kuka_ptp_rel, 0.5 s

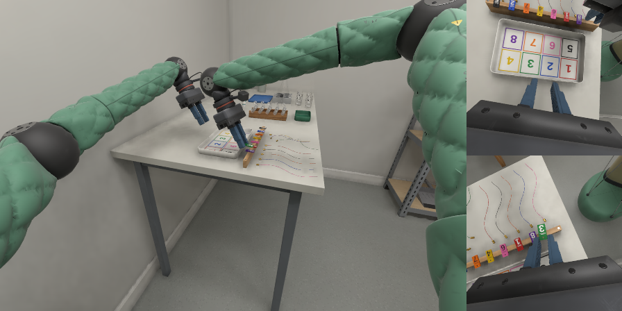R joints -49 142 49 101 123 -102 6, 707 -291 65, -37 -32 -87, -65 76 0, 15. L joints 96 -3 -76 42 114 -101 97, 915 -214 88, -36 -36 -86, -71 70 0, 28. Torso joints 356. Camera 148 -36 344, 82 -32 -47, -37 -93 0

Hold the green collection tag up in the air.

R: PTP_REL {A1 0.63, A2 -2.09, A3 -3.02, A4 -5.36, A5 7.66, A6 -0.11, A7 12.41}
R: GRIP(10.8)
L: PTP_REL {A1 -1.33, A2 1.04, A3 1.48, A4 5.33, A5 2.46, A6 6.49, A7 9.97}
